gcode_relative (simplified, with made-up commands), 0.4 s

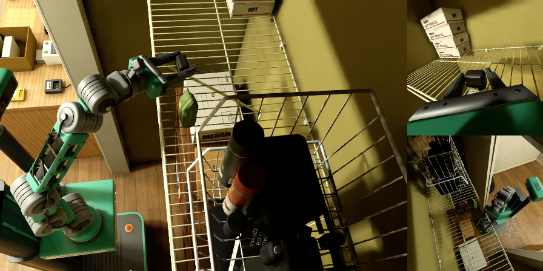R 476 247 1680, 84 49 -24, 51 -86 1, 58. Camera 385 -350 2413, 14 44 -89, 99 -14 8

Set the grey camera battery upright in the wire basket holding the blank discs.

G91 G1 X-50.5 Y-59.2 Z26.8 A-1.9 B4.0 C-3.5 S48.5
